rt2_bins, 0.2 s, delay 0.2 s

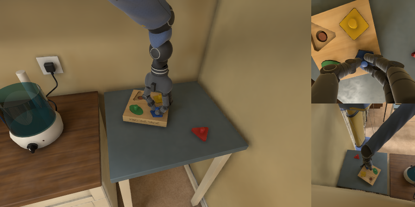R 429 -694 63, 0 -1 -100, -90 43 0, 4, tips 0 -15 176, 15 11 176, -15 12 177. Base. Camera 431 -177 551, 0 -75 -67, -100 -5 5

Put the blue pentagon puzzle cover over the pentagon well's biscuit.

0 128 128 128 128 128 128 255 128 126 129 128 128 128 128 129 128 128 128 128
